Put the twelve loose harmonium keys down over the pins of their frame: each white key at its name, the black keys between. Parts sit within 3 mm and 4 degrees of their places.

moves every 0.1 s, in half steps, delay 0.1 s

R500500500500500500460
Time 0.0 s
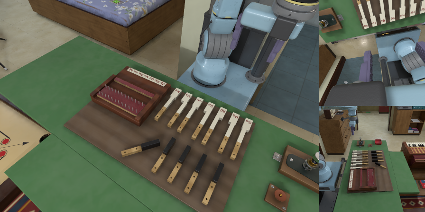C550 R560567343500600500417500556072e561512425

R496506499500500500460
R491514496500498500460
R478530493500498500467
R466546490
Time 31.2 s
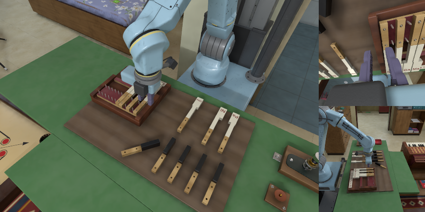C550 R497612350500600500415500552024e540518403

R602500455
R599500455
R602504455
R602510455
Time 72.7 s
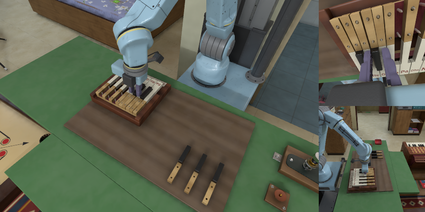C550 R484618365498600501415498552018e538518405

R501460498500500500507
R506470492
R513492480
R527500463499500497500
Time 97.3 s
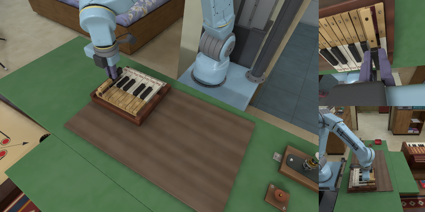C550 R464610377502600503414500552012e529520406

R499500502
R499500502501502498500
R500500500
R500500500500500500500
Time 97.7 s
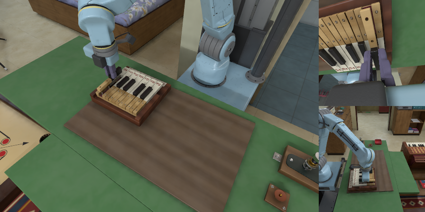C550 R464610378503600504415501552012e528521405

hold
hold
R500504500
R500508500
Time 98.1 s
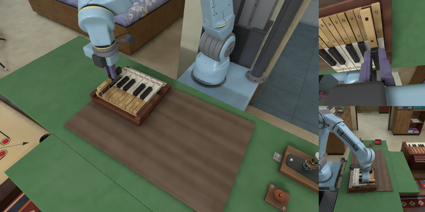C550 R464610378503600503415500552012e528521405

R500512500
R500512500
R500512500
R500512500
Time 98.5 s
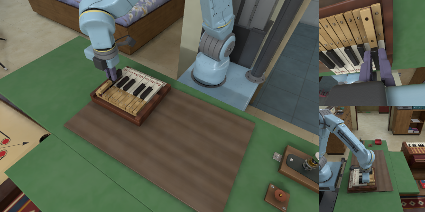C550 R464613378503600503415500552012e528521405

R500514500
R500514500499500502500
R500514500495500504500
R500514500495500504500
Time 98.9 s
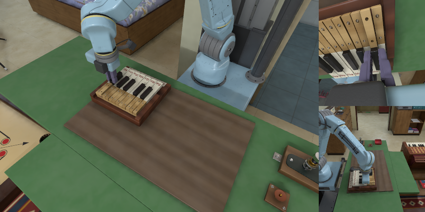C550 R464616378502600503415500552012e527522404

R500508500496500502500
R500502500
hold
hold
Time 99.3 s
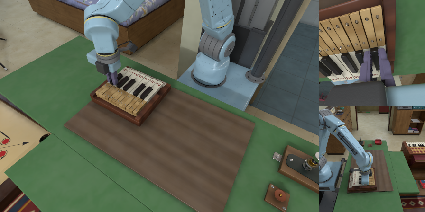C550 R464617378500600500415500552012e527522405

R501500498500500500510
R503500499500500500506
hold
hold
hold
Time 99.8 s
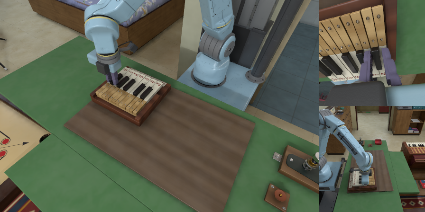C550 R464617378500600500415500552018e527521405

R500480500
R502456501
R508442506
R518440512500500500507
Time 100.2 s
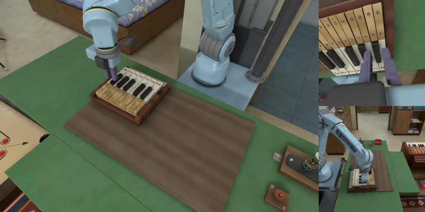C550 R464611378500600500415500552018e529520406

R540440524
R556444535
R568450542
R570458543
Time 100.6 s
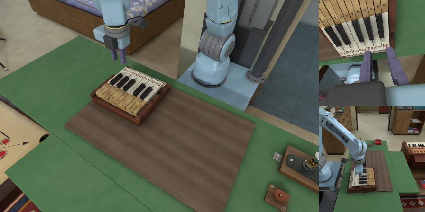C550 R474598384500600500415500552025e539515416

R561470538
R546480528
R529490517
R516494508
